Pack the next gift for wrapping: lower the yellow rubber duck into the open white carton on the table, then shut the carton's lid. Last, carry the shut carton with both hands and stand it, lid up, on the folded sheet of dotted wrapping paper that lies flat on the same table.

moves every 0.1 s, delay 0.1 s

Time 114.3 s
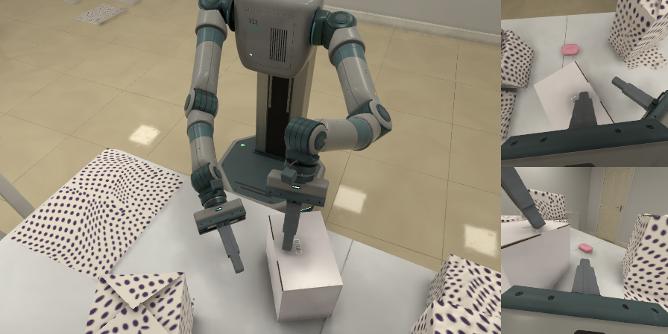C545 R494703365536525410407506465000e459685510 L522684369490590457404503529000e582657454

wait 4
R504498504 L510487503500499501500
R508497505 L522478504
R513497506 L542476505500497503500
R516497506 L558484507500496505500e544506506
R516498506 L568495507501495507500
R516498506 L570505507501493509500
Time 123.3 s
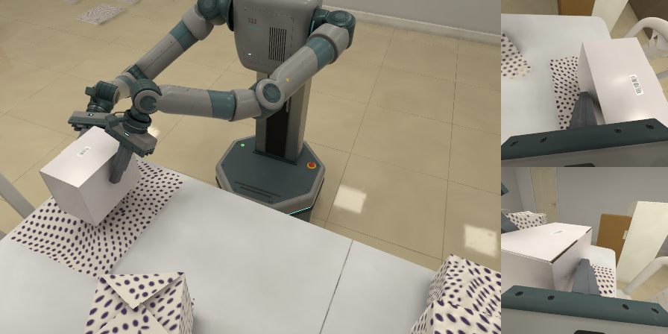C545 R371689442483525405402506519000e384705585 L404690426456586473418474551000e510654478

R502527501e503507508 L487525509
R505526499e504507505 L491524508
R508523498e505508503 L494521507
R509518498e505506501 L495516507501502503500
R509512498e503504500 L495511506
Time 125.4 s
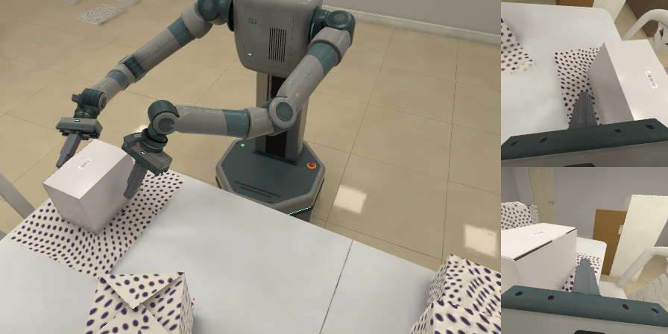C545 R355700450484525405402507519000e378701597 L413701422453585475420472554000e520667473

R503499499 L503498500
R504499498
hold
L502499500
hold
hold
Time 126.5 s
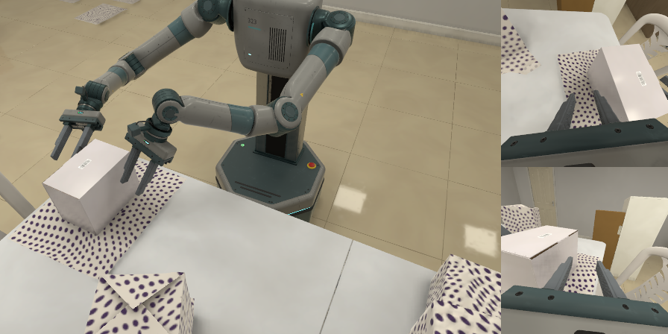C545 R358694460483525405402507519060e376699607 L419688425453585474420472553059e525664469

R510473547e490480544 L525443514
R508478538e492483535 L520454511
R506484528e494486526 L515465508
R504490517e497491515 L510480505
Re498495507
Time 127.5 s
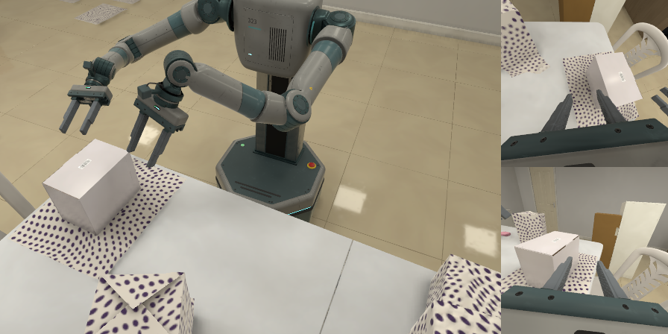C545 R361686475483525405402507519060e373692622 L427670429454585474420472553059e529656466

hold
hold
hold
hold
hold
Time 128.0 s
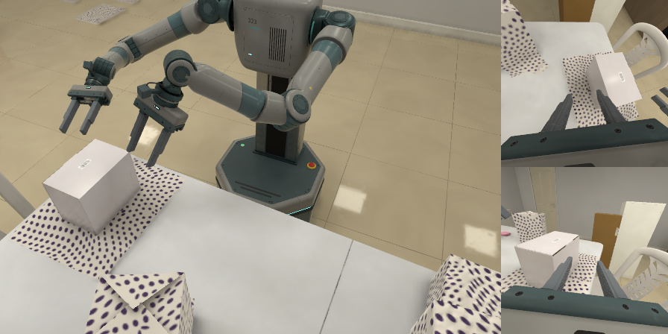C545 R361686475483525405402507519060e373692622 L427670429454585474420472553059e529656466

done
